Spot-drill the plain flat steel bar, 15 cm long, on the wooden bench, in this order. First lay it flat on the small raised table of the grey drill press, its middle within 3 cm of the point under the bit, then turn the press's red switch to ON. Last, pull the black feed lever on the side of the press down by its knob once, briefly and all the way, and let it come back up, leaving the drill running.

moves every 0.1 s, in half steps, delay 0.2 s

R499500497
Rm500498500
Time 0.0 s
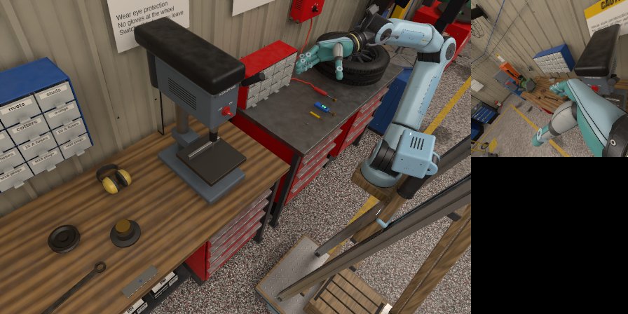C548 R572625445464539415409507541096t515488623i521606624m504606625r487607622l472604602e698638514

Ri498500500m500481499r500489501l500498501
R501498498i496500500m500456485r500458494l502476507
Ri495500500m502445462r502437467l506446496
Rm502460457r503450448l507440468
Ri498500500m502483470l505463455
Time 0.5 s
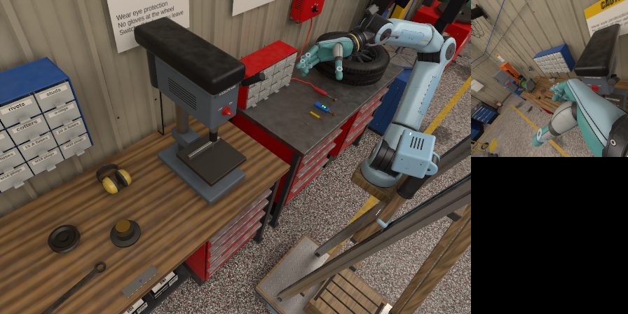C548 R572625446464538415409507541080t515488623i517606624m504560608r488561613l474575609e698638514

Rr501497480l501490465
Rm500499494l500500486
Rm500500495r500501495l500501494
R498504496
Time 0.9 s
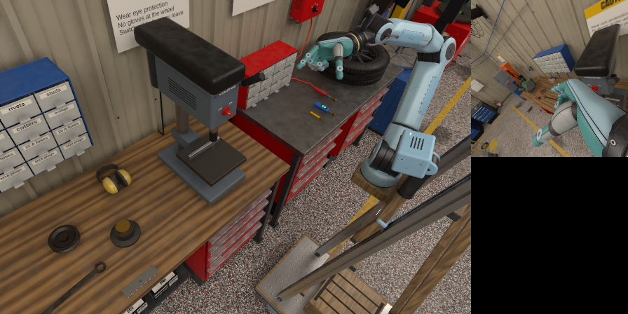C548 R572625446464538415409507541071t515488623i515605624m506543579r490539570l478538564e698638514

R492510493r500500498e489502507
R485524486503498499500r500500499e476506516
R474538480503494499500e461508526
R464556474503492499500e444512536
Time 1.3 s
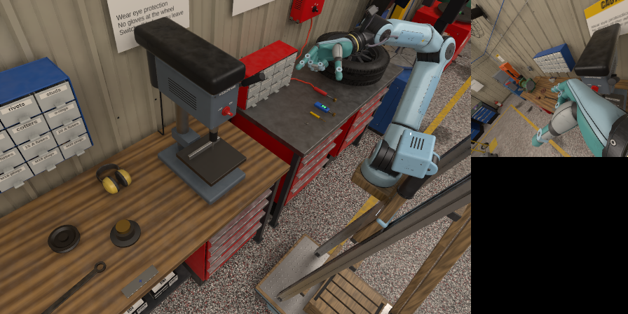C548 R571627445464539415409507541072t515488623i515606624m506543574r490540567l479539560e697638515

R452572467503490499500e424518546
R441590458504488500500e408520546
R432604453505488499500e403512531
R427612447507486500500e405500511
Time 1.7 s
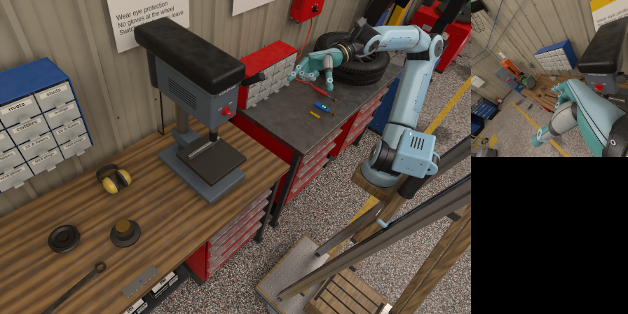C548 R564637441469540414407506537072t515488623i515606624m506543574r490540566l479539560e686641522

R425616446507486500500e407490496
R425618446507486500500e404486485
R424618448507486500500e400486480
R424618448505486499500e397486474
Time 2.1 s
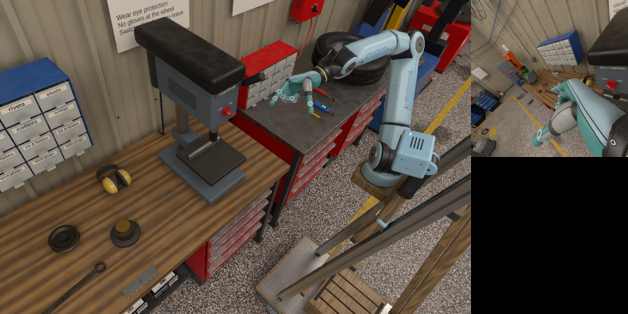C548 R554653434475543413405506530072t515488623i515606624m506543574r490540566l479539560e675641523

R424618448505488499500e394486467
R425618446507490500500e394482456
R427618447507492500500e396478441
R427618447508496498500
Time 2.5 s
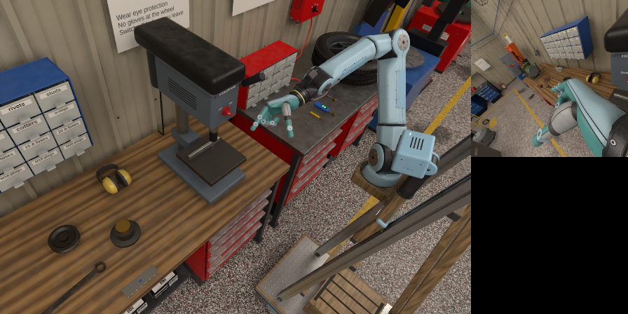C548 R542672426482546413403506523072t515488623i515606624m506543574r490540566l479539560e658639520

R427618447
R426616449507504500500
R429614451507506500500
R431610452507508500500
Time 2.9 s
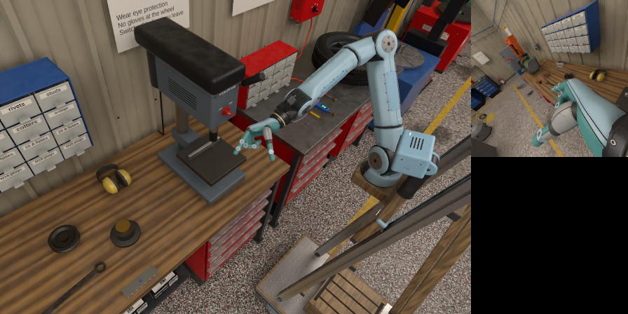C548 R530692417486549414402506520072t515488623i515606624m506543574r490540566l479539560e641636510

R431608452507510500500e406484361
R430608454507512500500e401502372
R428610453507512500500
R427614450509512501500e399532380
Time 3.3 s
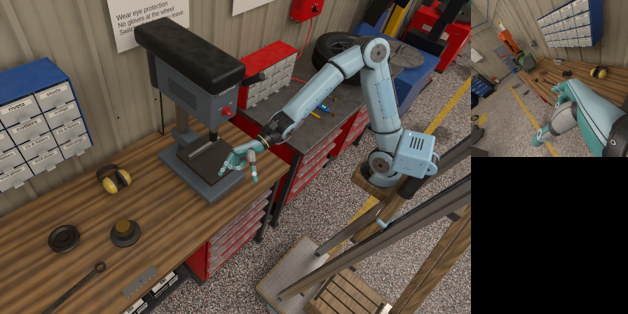C548 R517713408483552416403506524072t515488623i515606624m506543574r490540566l479539560e621632485

R426616449507510500500e401540369
R427618447507510500500e406548361
R427618447507510500500e412556355
R427618447507510500500e417566353
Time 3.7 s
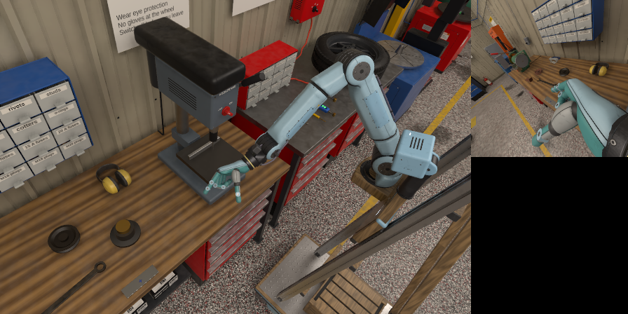C548 R505731401479555419404506529072t515488623i515606624m506543574r490540566l479539560e605638467

R427618447507512500500e423576359
R427618447507512500500e429586365
R427618447507512500500e436596365
R427618447507510500500e444606362
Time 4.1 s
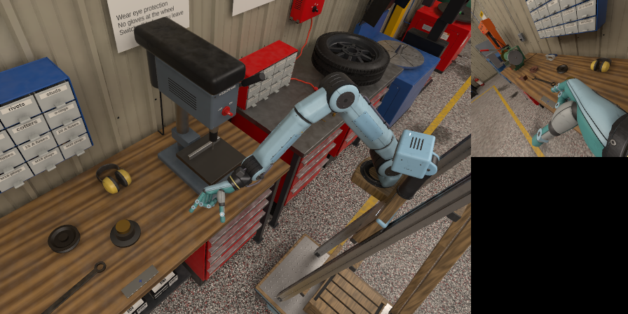C548 R494748394476557422406505533072t515488623i515606624m506543574r490540566l479539560e594646450

R427618447507510500500e451616367
R427620447507510500500e459624373
R428620448507510500500e466636377
R430620449507510500500e475644381
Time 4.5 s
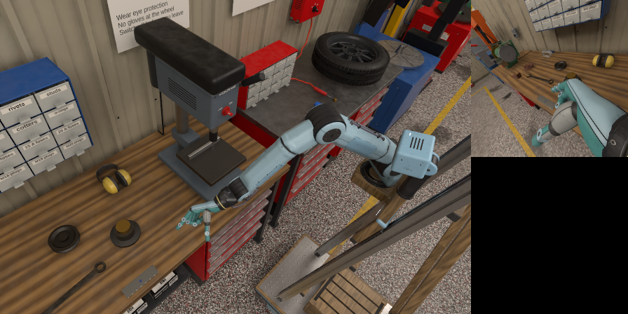C548 R482767386472561425407504538072t515488623i515606624m506543574r490540566l479539560e585662430

R435618450508510498500e486648387
R438616452508510498500e490656399
R444614457511508497500e494654420
R448612462514506496500e499656434
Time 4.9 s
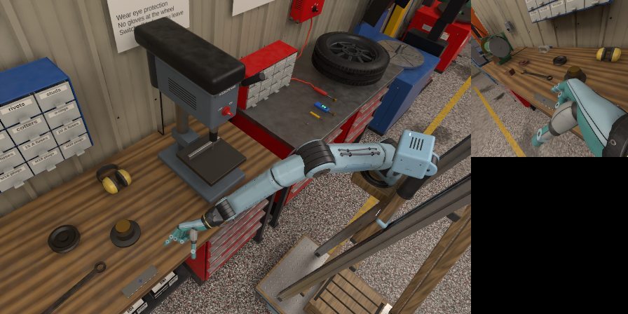C548 R470788377470565430409503542072t515488623i515606624m506543574r490540566l479539560e579689408

R455610466514506496500e501654452
R462606470515506495500
R467600473515504495500e494634499
R472590481514504496500e488618521
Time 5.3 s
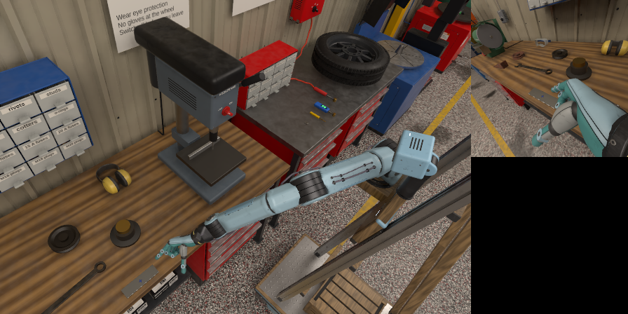C548 R462803372470570435410502544072t515488623i515606624m506543574r490540566l479539560e579707401

R477574484513502498500e488600532
R484556488510502499500
R488538493
R492524498
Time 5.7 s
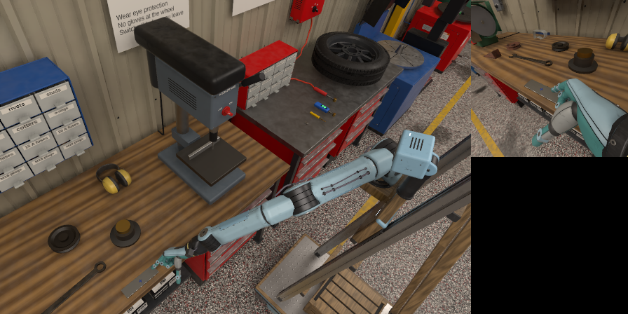C548 R457819368471575441411500545072t515488623i515606624m506543574r490540566l479539560e576729405

R496510500503502499500
hold
hold
R501498503500500500500
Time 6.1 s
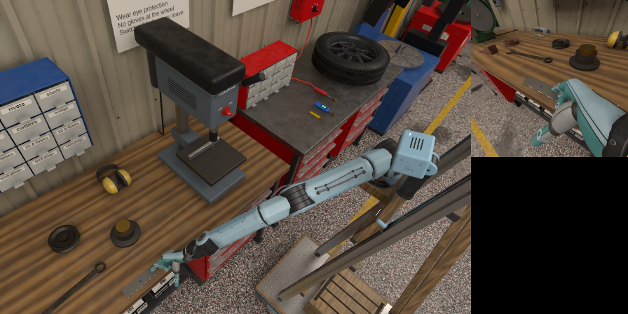C548 R456822367470577443411500546072t515488623i515606624m506543574r490540566l479539560e575734408

hold
R502498501
hold
hold
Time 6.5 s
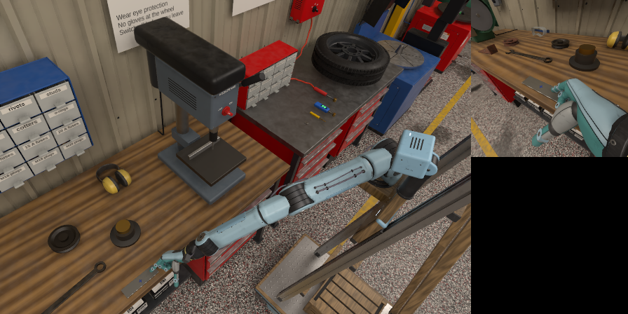C548 R456822368471577443411500546072t515488623i515606624m506543574r490540566l479539560e575735408

hold
R504494500
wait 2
R503496502
hold
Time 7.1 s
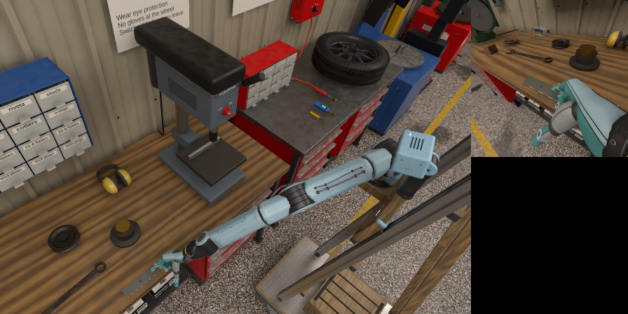C548 R456822368471577443411500546072t515488623i515606624m506543574r490540566l479539560e575734408

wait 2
R502498501
R500502500
R497508501
R497510501
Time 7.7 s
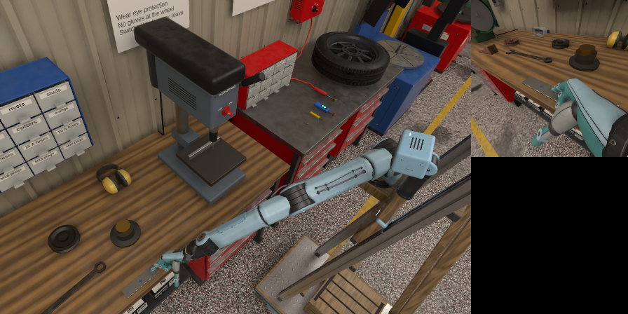C548 R456822368471577443411500546072t515488623i515606624m506543574r490540566l479539560e575734408

R497510501
R498510499
R500510500
R501512503
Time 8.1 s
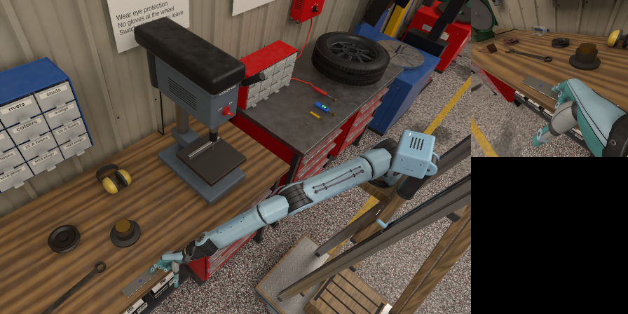C548 R456824368471577443411500546072t515488623i515606624m506543574r490540566l479539560e575738410

R502512501
R502512501
R502496501
hold
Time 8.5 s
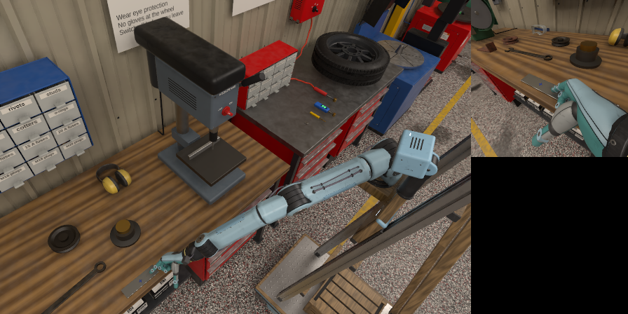C548 R455826368471577443411500546072t515488623i516606624m506543574r490540566l479539560e575740412

hold
R504496500i499499500
hold
Ri499499500
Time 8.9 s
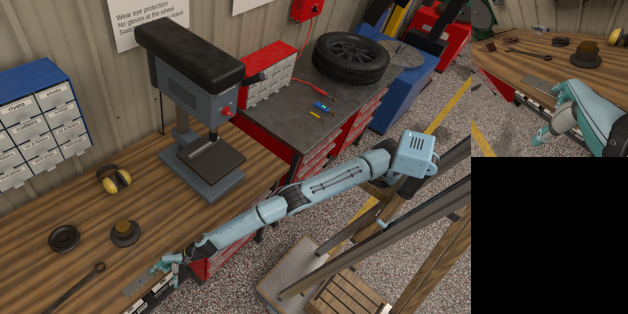C548 R455826368470577443411500546072t515488623i516606624m506543574r490540566l479539560e575740412

hold
hold
R502502501
R502504501
R502508501
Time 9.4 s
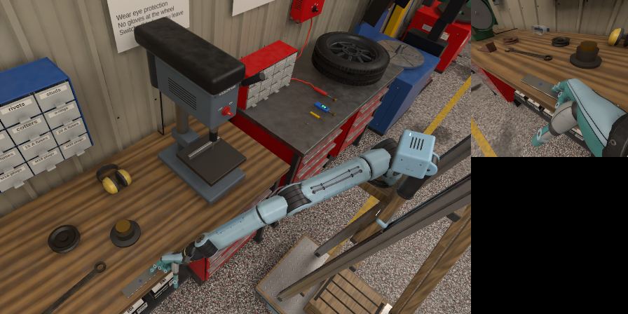C548 R455826368470577443411500546072t515488623i515606624m506543574r490540566l479539560e575740411

R504508500i499499500
R509508505
R514508508i498499500
R522508518i498498500
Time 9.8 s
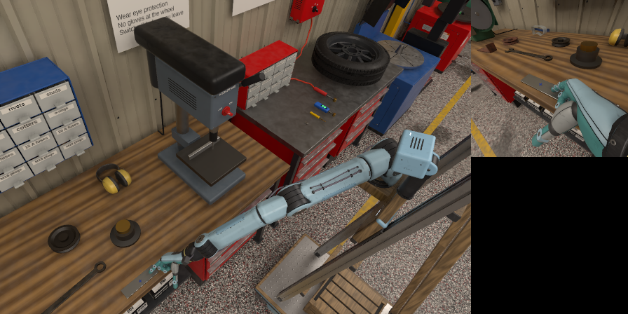C548 R455826368470577443411499546072t515488623i516606623m506543574r490540566l479539560e575742412

R531508530i497495501
R542506543i496493502
R549506555i495490503
R556506563i495488503
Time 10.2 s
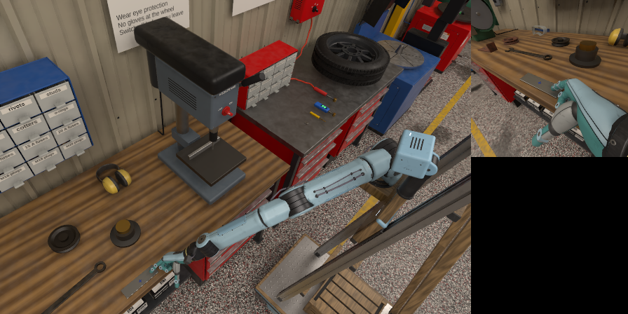C548 R457827369470576443411499545073t515488623i518609622m506543574r490540566l479539560e576739407

R559508565i495487503
R557504564i496494501
R557506564i495497500
R559508565i495497500
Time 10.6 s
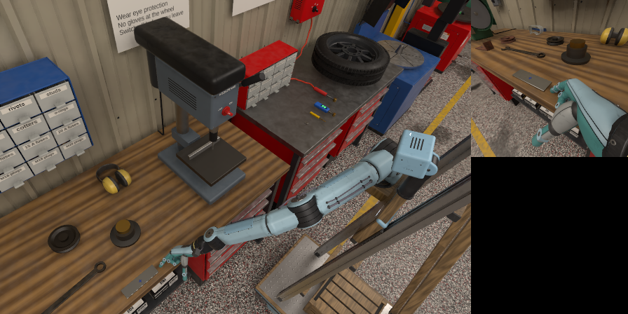C548 R464828377470576443411499545070t515488623i517601625m506543574r490540566l479539560e582734395

R558508562i495496500
R554508558i495495501
R548508552i495494501
R538508541i495493501
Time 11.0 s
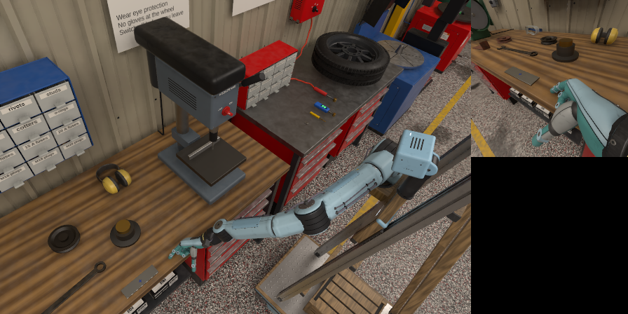C548 R474828388469576443411498545070t515488623i517602625m506543574r490540566l479539560e587731387

R528508531i495492501
R519508518i494492501
R513508513
R509508508i494492501
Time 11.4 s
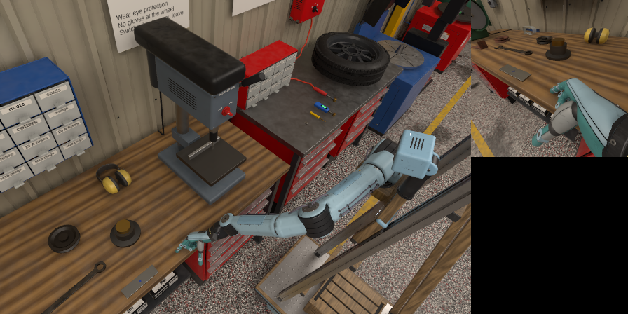C548 R479828393469576443411498545069t515488623i517601625m506543574r490540566l479539560e589730385

hold
Ri494492501
hold
hold
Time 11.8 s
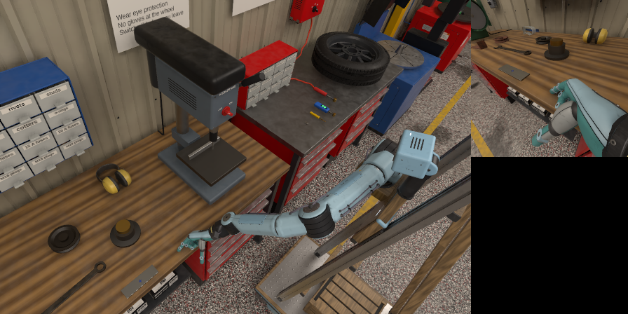C548 R480827394469576443411498545069t515488623i516600625m506543574r490540566l479539560e589730385

Ri494493500
hold
hold
hold
Ri494492501
Ri495491501
hold
hold
hold
Ri495492501
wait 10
Ri496492501
hold
R504508500t500503501i499493501
R504504500t500507501i500492500
R499494497t500510501i500489496
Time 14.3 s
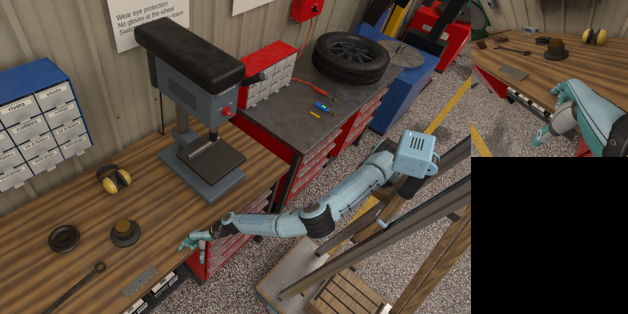C548 R479827394469576443411497546068t515488623i515598626m506543574r490540566l479539560e589730385

R492478493499502495500t500511500i499487493
R480456486500504496500t500509499i498488489
R465430481502508497500t500509494i499495492
R451412473502510497500t500510488i500496493
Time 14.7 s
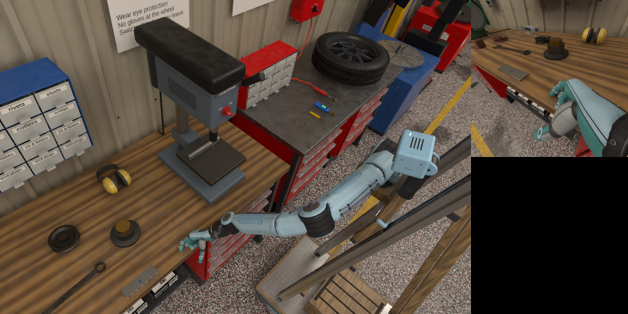C548 R479827394470577443411499546052t515498624i516588622m506543574r490540566l479539560e589729386

R440402467502512497500t500510490i500499500
R432396462505514496500t500509500i501492496m500500499r500500499l500500499
R428392460505514496500t499499500i500499497m500501500r500501500l501500500
R425390458506514497500t500501496i500501500m500500501r500501500
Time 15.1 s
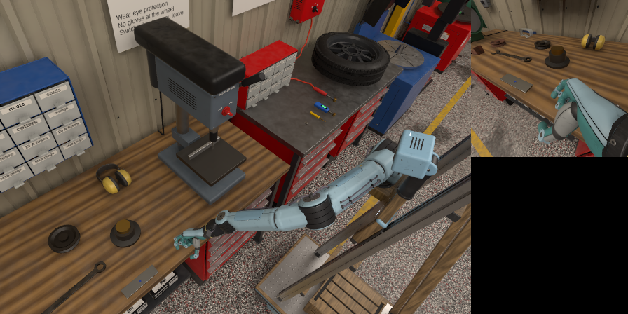C548 R472815390469578446414500550036t516512614i515581613m506543574r490540566l479539560e586718388

R424388460505514499500t500507496i500496501m500500499r500500499l500500499
R422386459505516499500t500498498i500501499m500499500r500499500l499500500e445450616
R421382460505516499500t500498499i500501500m501500500l500500501e451484603
R428388464504514498500t500503499i500497499m500500499r500500499l500500499e464512581
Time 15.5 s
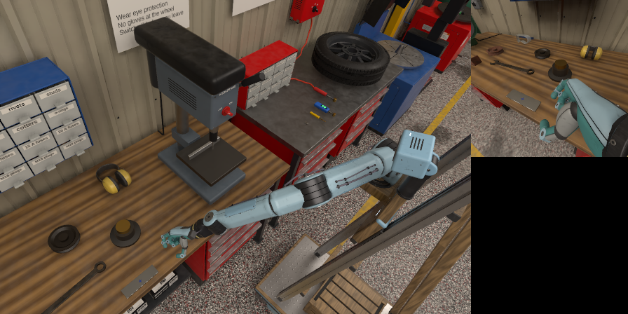C548 R461800384467580450418501557030t515516612i515578612m506544574r490541566l479539559e580705400

R438402471504512498500t500499497i500501499m500501500r500501500l501500500
R455426478502510497500t500502499i500498499
R468446483t501505499i501495498m500500497r500501498l500500498
R482468492501504498500t500498499i500502500m500500501r500500501l500500501
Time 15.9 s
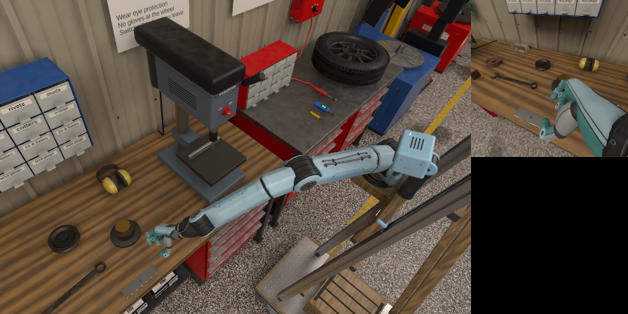C548 R448783377463582456423500563028t515517611i516576610m506544573r490540565l479539559e573704414

R491482495500502500500l500500501
Rm500500502
hold
Ri500501500
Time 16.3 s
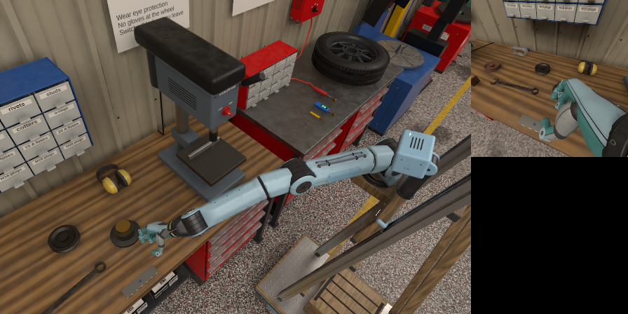C548 R444776376463583458425500566031t515515609i516578610m506544574r490540566l479539560e572712415

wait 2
R503500502
R503508502e497510510
R502520501e494520515
R501536503e490536522
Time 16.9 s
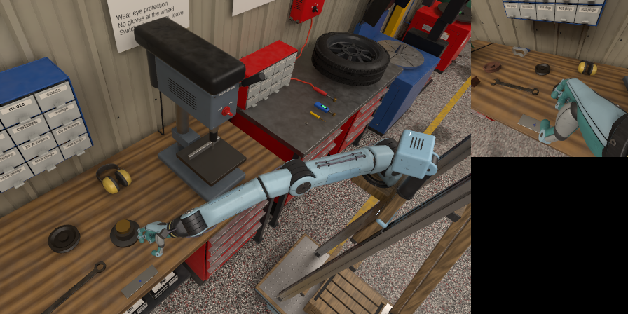C548 R444776375463583457425500566033t515514609i516580610m506544574r490540566l479539560e571712416

R501548503e490546522
R502562501e487558522
R502570501e488564521
R502568501e489562519
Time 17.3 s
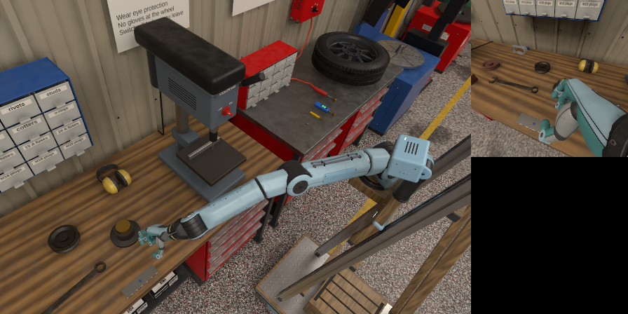C548 R443783376463583458425500566033t515514609i516580610m506544574r490540566l479539560e570717418

R502562501e490558517
R503562499e491556515
R504560500e491554515
R503558502e491554515
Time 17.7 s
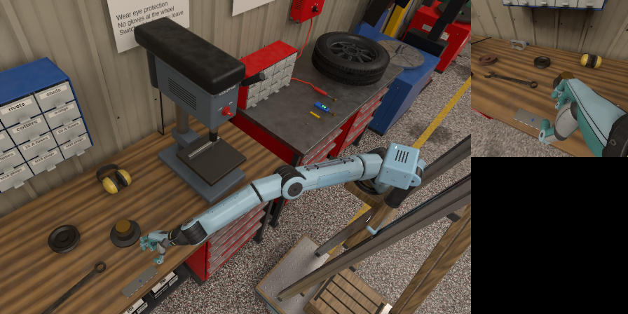C548 R443794376463583458425500566033t515514609i516580610m506544574r490540566l479539560e568727421

R502556501e492554514
R502558501e490556513
R503552499e493550512
R503552499e493550512
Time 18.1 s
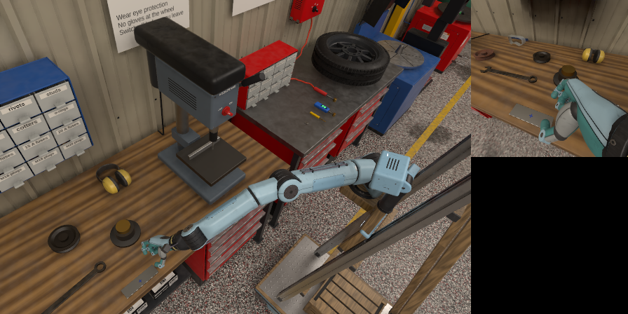C548 R443804376463583457425500566033t515514609i516580610m506544574r490540566l479539560e567735423

R503550499e493550512
R504552500e492552514
R504554500e491554515
R503556499e491556515
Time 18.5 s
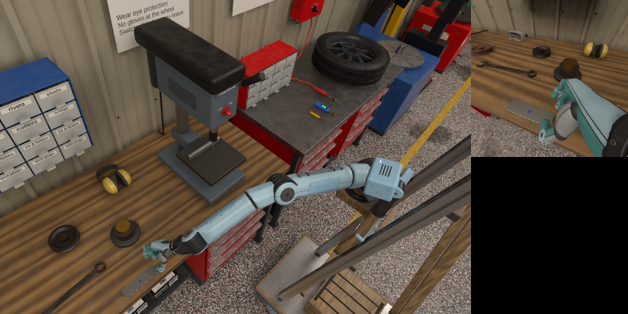C548 R443814376463583458425500566033t515514609i516580610m506544574r490540566l479539560e565745426

R503548499e493550512
R503540499e494544515
R504530500e491536515
R504520500e495524513
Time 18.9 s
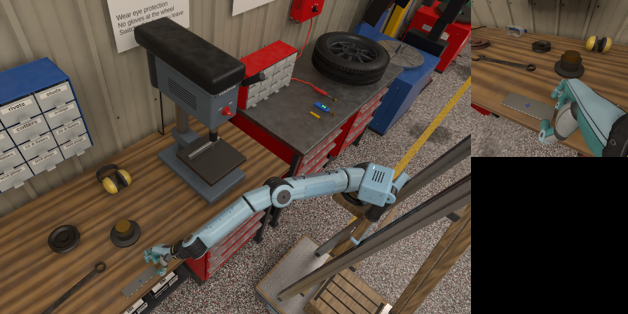C548 R443822375463583457425500566033t515514609i516580610m506544574r490540566l479539560e564753428

Re494516510
hold
hold
R502498501
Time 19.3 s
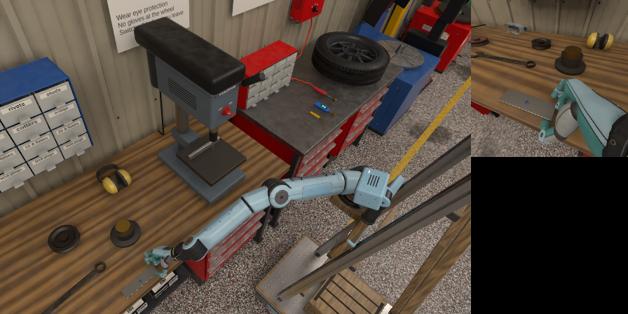C548 R444825375463583457425500566033t515514609i516580610m506544574r490540566l479539560e563757430

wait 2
R502498501
R500502500
R497504501500502500500
R496508500
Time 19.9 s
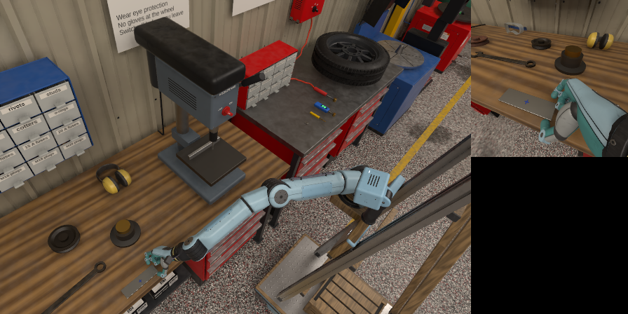C548 R444825375463583457425500566033t515514609i516580610m506544574r490540566l479539560e563757430

R496508500
R496510500
R497508498
R497508498499502502500
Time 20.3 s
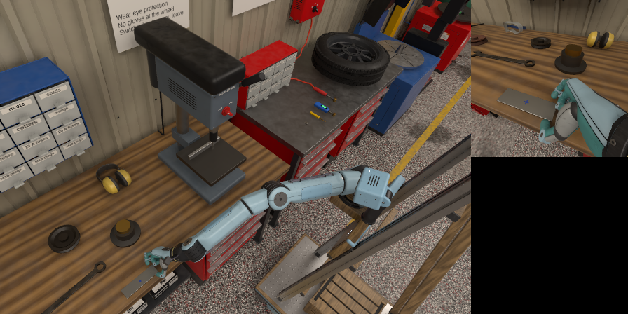C548 R443827375463583458425500566033t515514609i516580610m506544574r490540566l479539560e563760429

R497510498
R497510501
R500510500
R502510501
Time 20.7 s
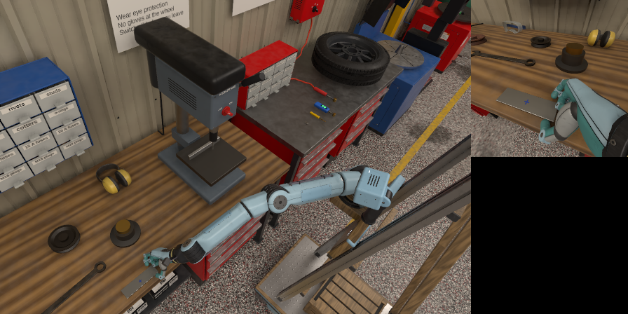C548 R442829375462582458426500567033t515514609i516580610m506544574r490540566l479539560e563763427

R502510501
R502496501
hold
hold
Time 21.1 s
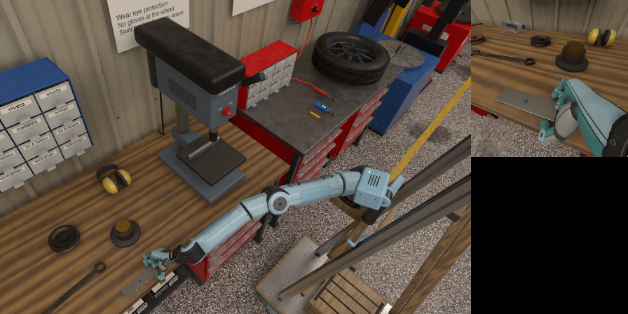C548 R441830375462582458426500567033t516514609i516579610m506544574r490540566l479539560e563765427

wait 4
R504500500
R504502500
R504506500
R503508502
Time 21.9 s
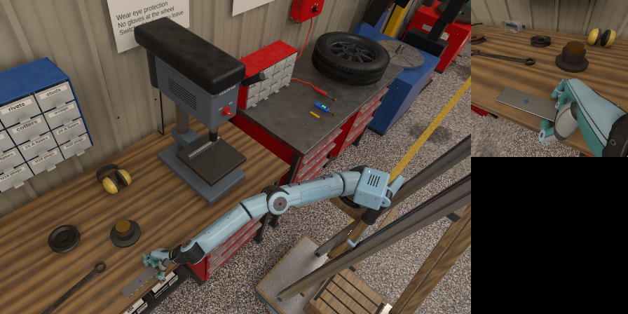C548 R441830375462582458426500567033t516514609i516580610m506544574r490540566l479539560e563764427

R502496501i499500500
hold
hold
Rt499500500
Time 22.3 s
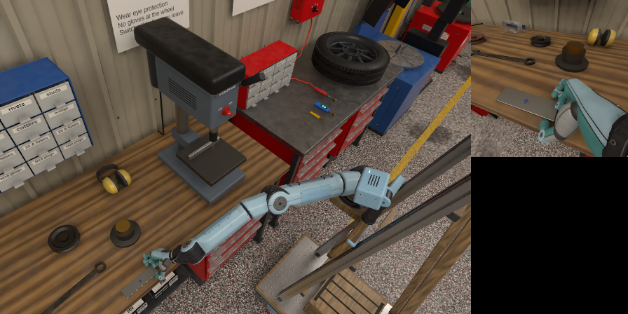C548 R441830375462582458426500567033t516514609i516580610m506544574r490540566l479539560e563764427

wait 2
R503498499t500502498i500498498
R503500499t501505498i501495498
Rt501505498
R502500501t501504499i501497499
Ri500495500
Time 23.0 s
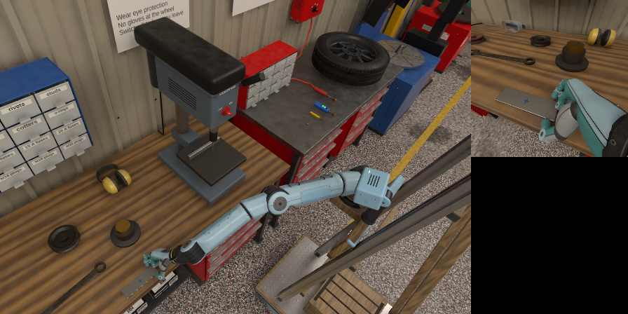C548 R441830375462582458426500567028t516517607i516576608m506544574r490540566l479539560e563765427

Rt500499500i501495500
Rt500501500i500499500
R503500499t500504499i501498499m500500498r500500498l500500499
Rt500505499i500497499m500500497r500500497l500500498
